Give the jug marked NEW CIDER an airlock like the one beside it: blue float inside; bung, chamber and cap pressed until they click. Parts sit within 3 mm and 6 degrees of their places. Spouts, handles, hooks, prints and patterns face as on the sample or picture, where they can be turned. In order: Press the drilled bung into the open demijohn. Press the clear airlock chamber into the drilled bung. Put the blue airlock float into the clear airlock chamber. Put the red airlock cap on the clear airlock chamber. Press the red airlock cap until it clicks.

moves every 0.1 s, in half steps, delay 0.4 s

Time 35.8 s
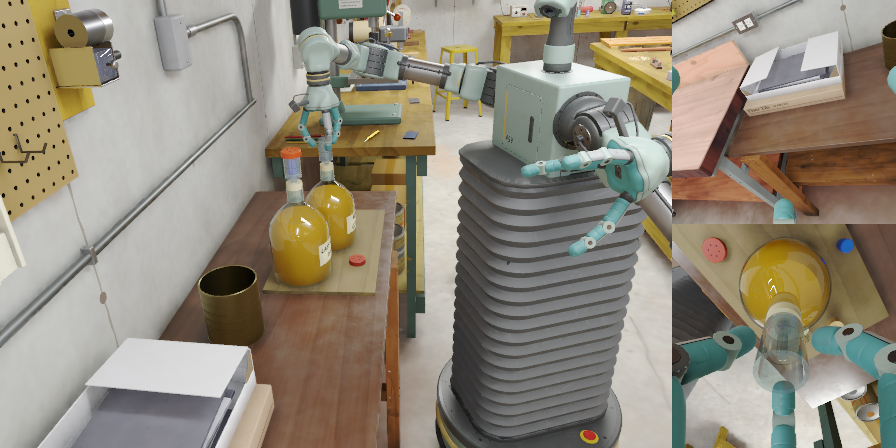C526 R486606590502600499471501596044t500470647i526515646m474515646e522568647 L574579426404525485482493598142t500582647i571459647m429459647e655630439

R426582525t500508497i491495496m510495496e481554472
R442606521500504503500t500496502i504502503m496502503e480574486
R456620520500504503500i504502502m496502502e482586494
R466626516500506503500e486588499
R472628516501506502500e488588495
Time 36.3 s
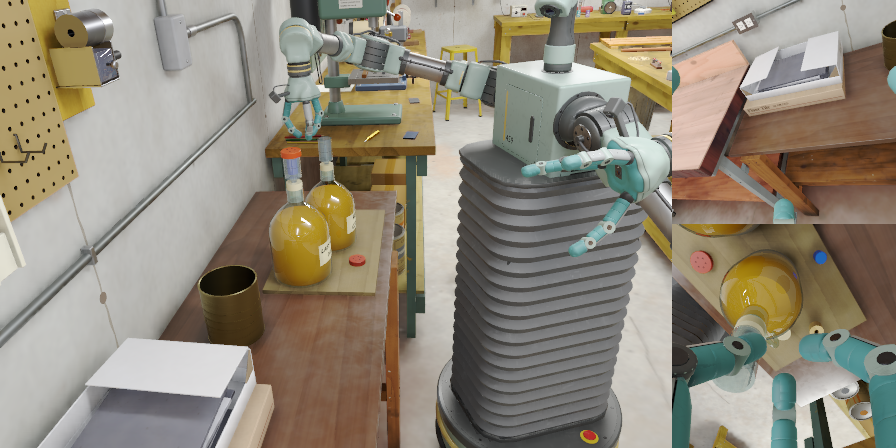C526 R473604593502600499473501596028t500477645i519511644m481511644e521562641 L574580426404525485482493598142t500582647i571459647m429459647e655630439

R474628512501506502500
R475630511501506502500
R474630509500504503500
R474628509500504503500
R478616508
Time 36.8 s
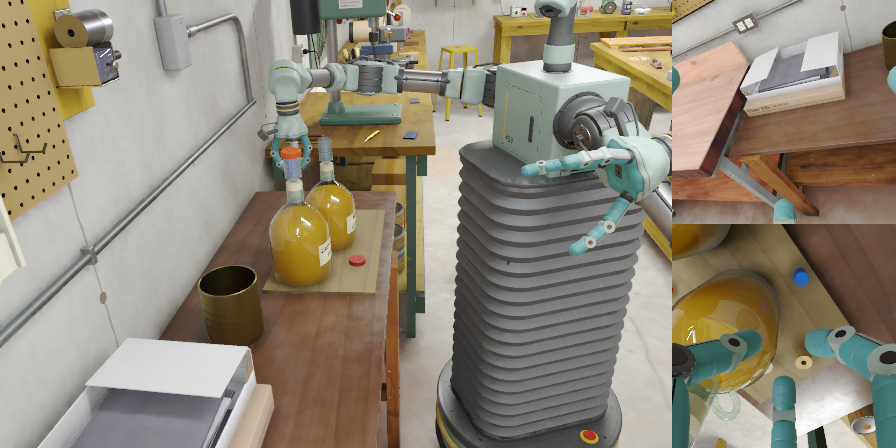C526 R464629596501600500476500597035t500474646i522513646m478513646e518578640 L574579426404524485482493598142t500582647i571459647m429459647e655630439

R485602505
R494576502
R500552503
R501526502
hold
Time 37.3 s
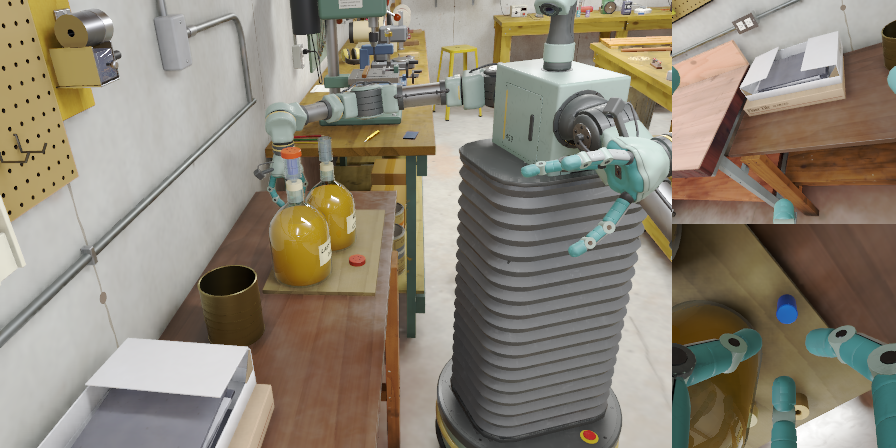C526 R458655598501600500479500598036t500474646i522513646m478513646e517594636 L574580426404525485482493598142t500582647i571459647m429459647e655630439

hold
hold
R503508503
R503520503
R503534503
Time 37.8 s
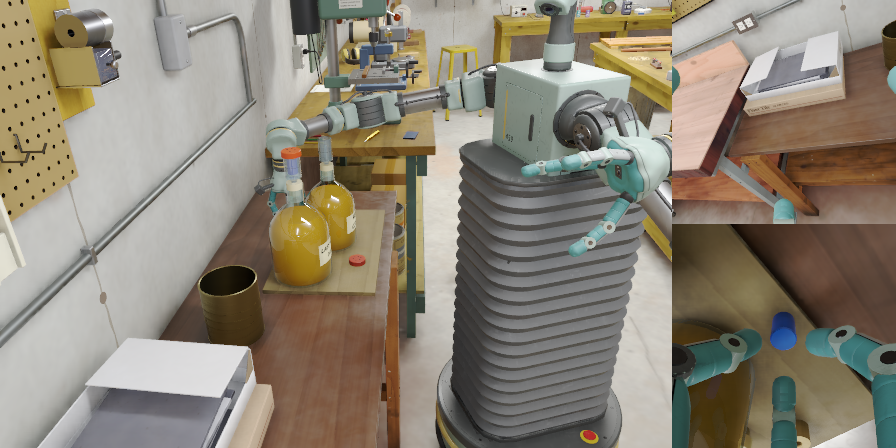C526 R457664598500600500479500598036t500474646i522513646m478513646e518600634 L574579426404525485482493598142t500582647i571459647m429459647e655630439

R501542502t500504500i497498500m503498500
R501534502i496498500m504498500
R503522503t500504500i496498500
R504508502t500504500i496498500m504498500
Rt500504500i496498500m504498500
Rt500504500i496498500m504498500
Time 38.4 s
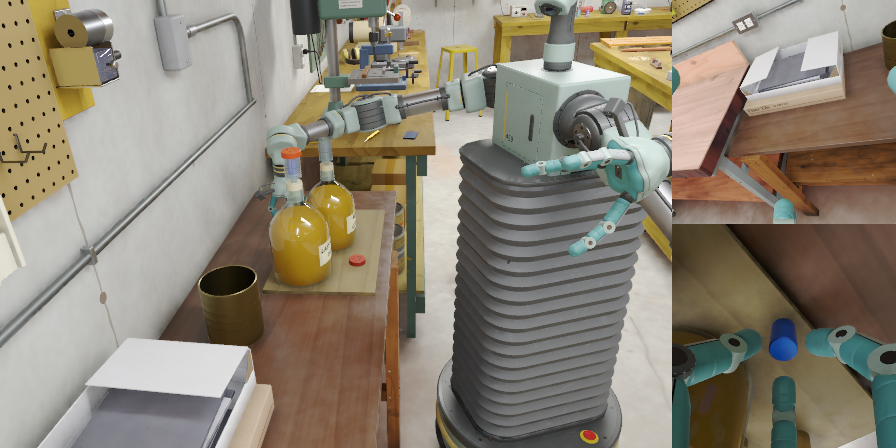C526 R457669598500600500479500598035t500475646i522513646m478513646e518603633 L574579426404525485482493598142t500582647i571459647m429459647e655630439

Rt500504500i496498500m504497500
Rt500504500i496498500m504497500
Rt500501499i499499499m501499499
R501490502t500503498i495497497m505497497
R503478503t500507497i491494495m509495495
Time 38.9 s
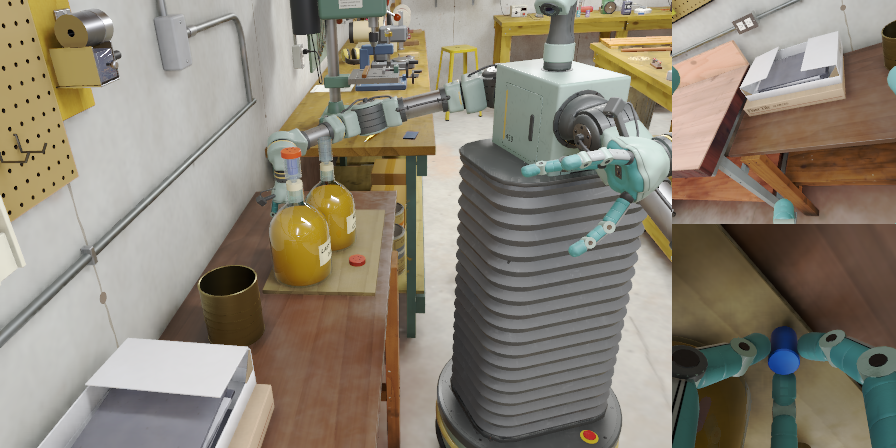C526 R457672598500600500479500598022t500481646i516510647m484510647e518605632 L574579426404525485482493598142t500582647i571459647m429459647e655630439

R504452505t500508496i489494494m511494494
R508420506500496500500m510494495e494462518
R511394509500492500500e495448525
R516376510500486500500t500507497i490495495
R519368510500484500500
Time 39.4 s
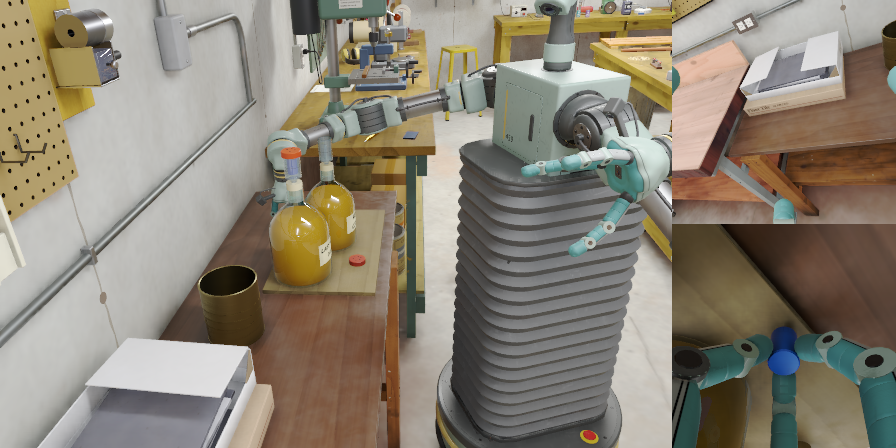C526 R457671598500600500479500598018t500483646i515508646m486508646e518604632 L574580426404525485482493598142t500582647i571459647m429459647e655630439

R521364509500480500500
R522364507500476500500
R525364505499474498500
R525364502499472498500
R528366499499472498500
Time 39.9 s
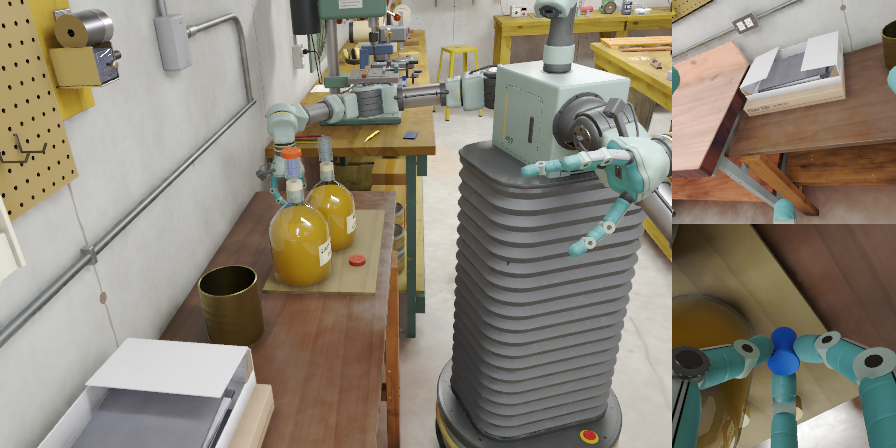C526 R459651599500600500473500596017t500483646i514508646m486508646e518593639 L574579426404525485482493598142t500582647i571459647m429459647e655630439

R532368494502472499500
R537368491502474499500e514420488
R542370485500474500500
R548374482500476500500
R558386476500478500500
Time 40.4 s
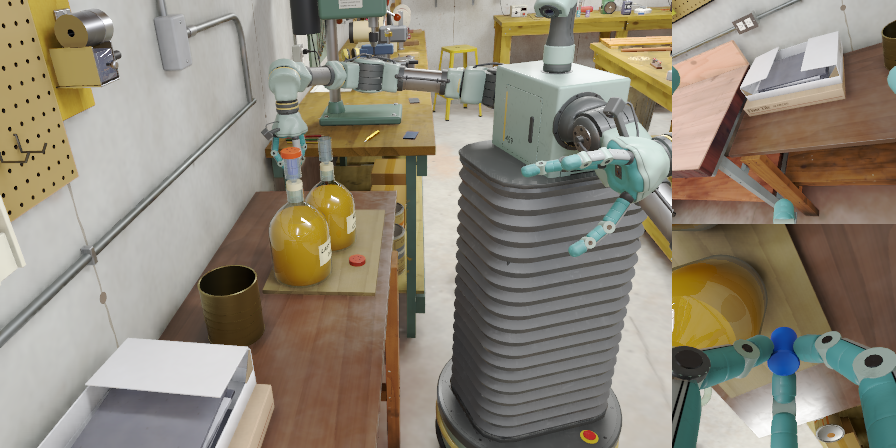C526 R463623599500600500456500590017t500483646i514508646m486508646e519575642 L574579426404525485482493598142t500582647i571459647m429459647e655630439

R570402471500480500500
R577432467500484500500
R576470471500488500500
R562504480
R539522490499496498500
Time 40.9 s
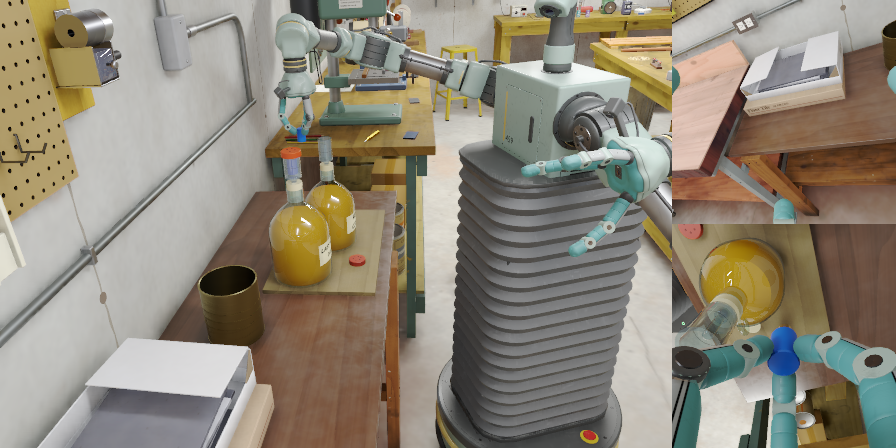C526 R472597596500600500440500580017t500483646i514508646m486508646e523558641 L574579426404525485482493598142t500582647i571459647m429459647e655630439

R519524497
hold
hold
hold
hold
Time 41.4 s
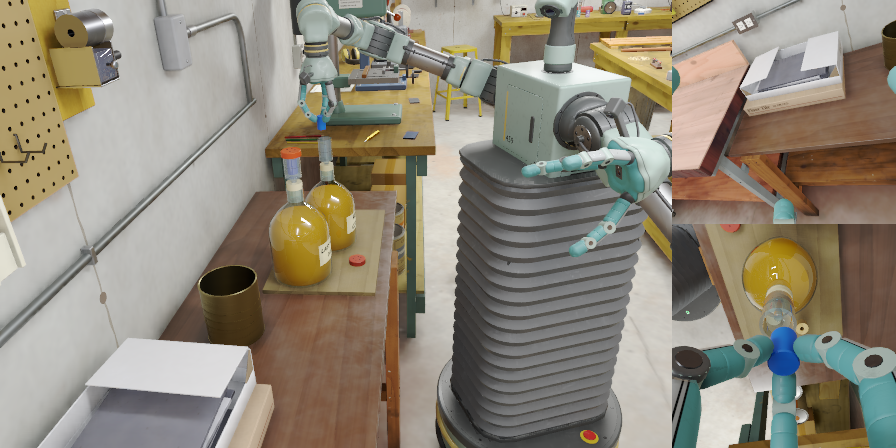C526 R485591590499600500434499575017t500483646i514508646m486508646e525554644 L574580426404525485482493598142t500582647i571459647m429459647e655630439

R503504503502500499500
R501512504
R501524504
R501532504
R503534503
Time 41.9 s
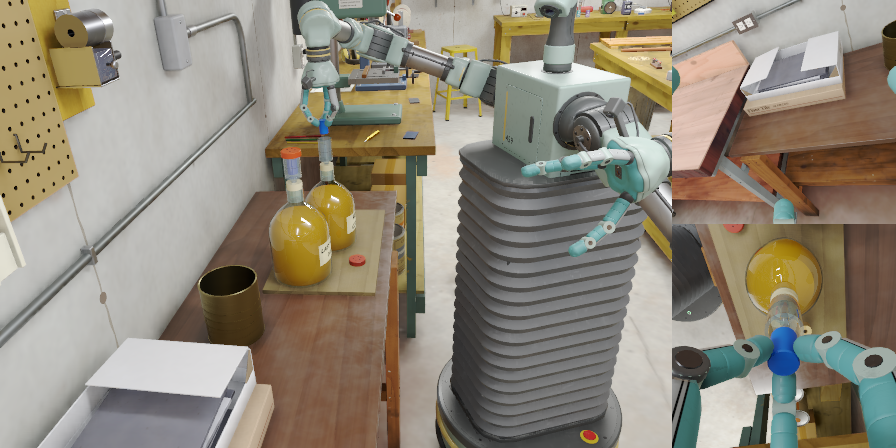C526 R486593589500600500433500574017t500483646i514508646m486508646e525556645 L574579426404525485482493598142t500582647i571459647m429459647e655630439

R503530503
R503522503
R503514503
hold
hold
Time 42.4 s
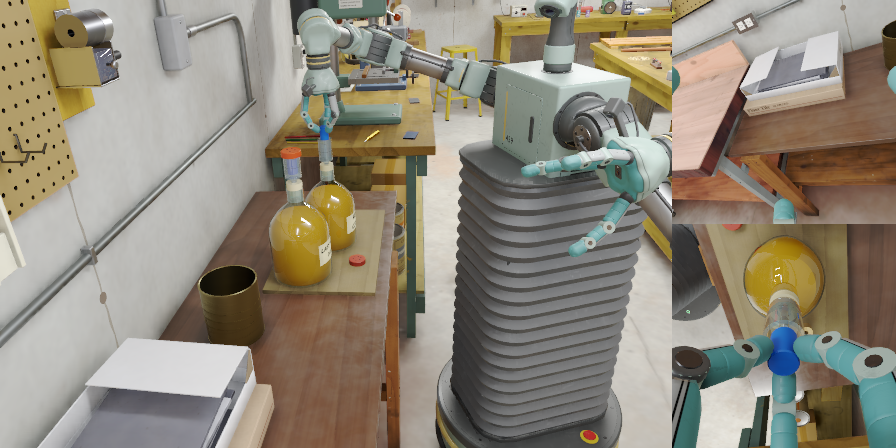C526 R486598590501600501433500574017t500483646i514508646m486508646e524559645 L574580426404525485482493598142t500582647i571459647m429459647e655630439

hold
Rt500506498i493497497m507495497
R501496502t500502499i497499499m502498499
Rt500499500i501500500m499500500
Rt500498500i502501500m498501500
Rt500497500i503501500m498502500
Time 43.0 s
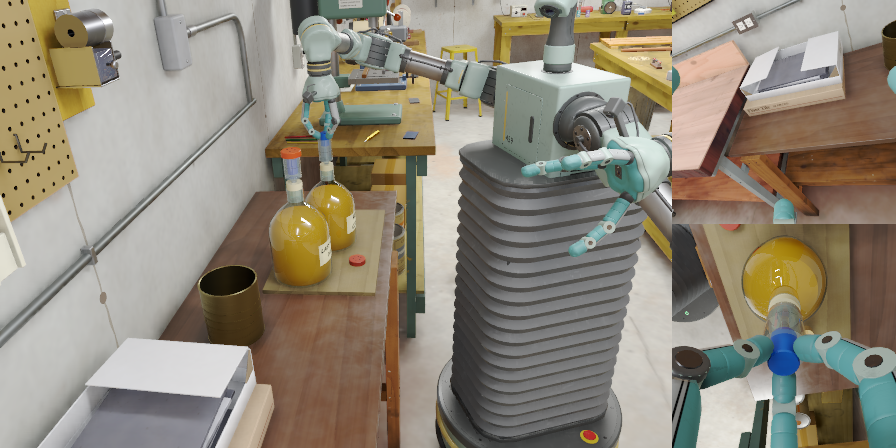C526 R486601590501600501433500575017t500483646i514508646m486508646e523561646 L574579426404525485482493598142t500582647i571459647m429459647e655630439

Rt500497500i503502500m497502500
hold
Rt500498500i502502500m497502500
Rt500498500i502501500
hold
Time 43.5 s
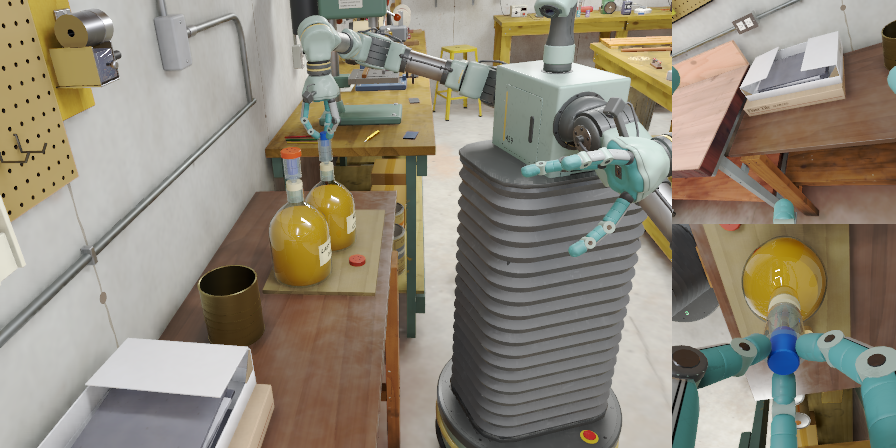C526 R486601590501600501433500574022t500481646i516509646m484509646e523561646 L574579426404525485482493598142t500582647i571459647m429459647e655630439

Ri501501500
Rm499500500
hold
hold
hold
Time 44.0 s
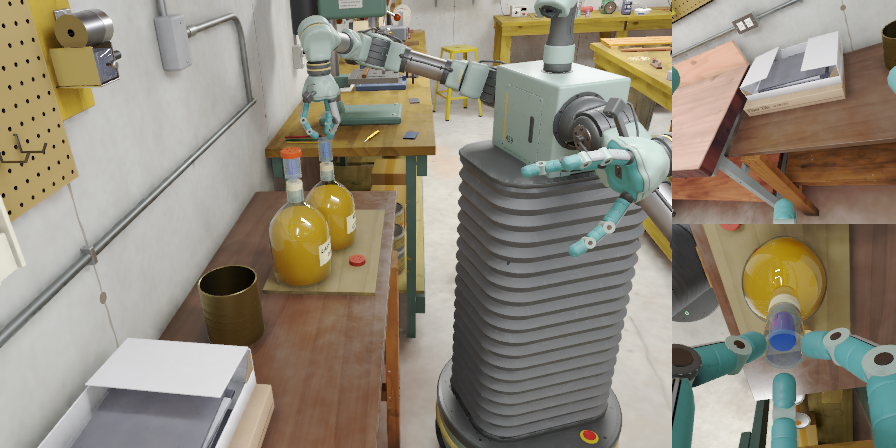C526 R486601590501600501433500574029t500477646i519511646m480512646e523561646 L574579426404525485482493598142t500582647i571459647m429459647e655630439

R506484500t500491500i508504500m492505500
R510474494t500482500i515509500m485509500e498490486
R526470475t500481500i516509500m484509500e496490477
R540482455
R555518439500494500500t500495500
R560554429500488500500
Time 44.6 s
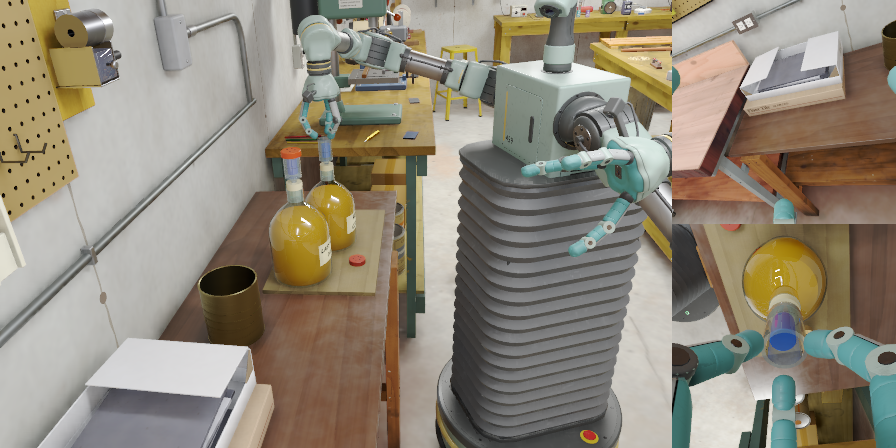C526 R486600589501600501433500574037t500473646i523513646m477513646e523561646 L574579426404525485482493598142t500582647i571459647m429459647e655630439

R557588432498480501500
R550606438500474503500
R541616446498470504500e478590472
R536622453500468503500
R530626458500468503500
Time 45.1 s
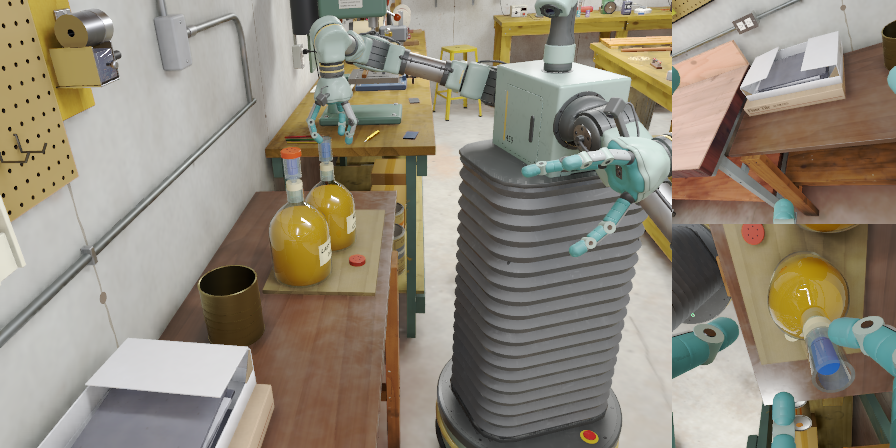C526 R495603579500600501430499572069t500457646i537521646m463521646e521562641 L574580426404525485482493598142t500582647i571459647m429459647e655630439

R526628459500470503500
R518630463500476503500
R515632466500482503500e498594470
R511632470
R508632472
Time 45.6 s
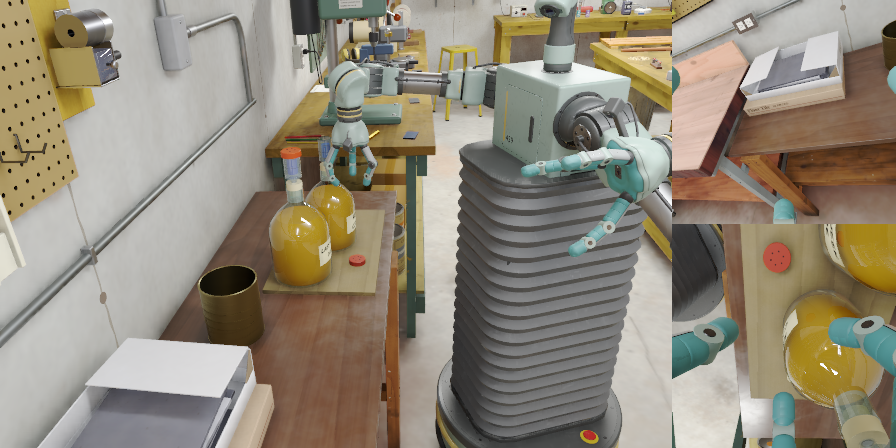C526 R502627567498600501417497556069t500457646i537521646m463521646e517579635 L574579426404525485482493598142t500582647i571459647m429459647e655630439

R502622477
R500608482
R499582490
R499556496
R500528500
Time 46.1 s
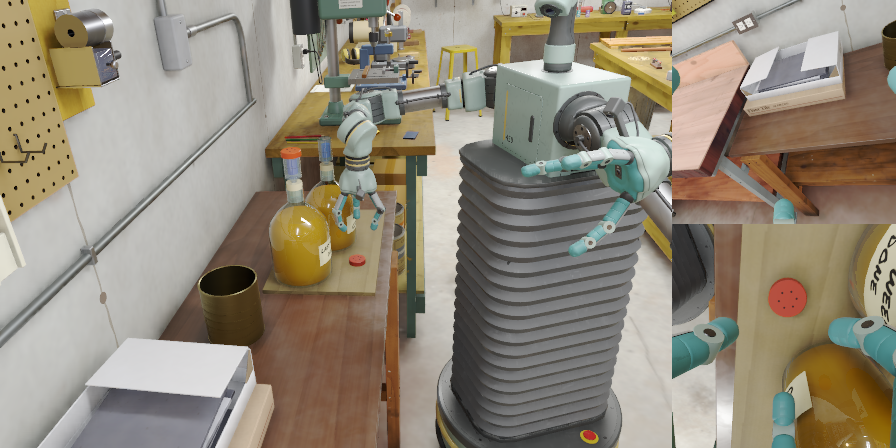C526 R505655560497600502412496547069t500457646i537521646m463521646e517597630 L574579426404525485482493598142t500582647i571459647m429459647e655630439

hold
R503502503
hold
hold
hold
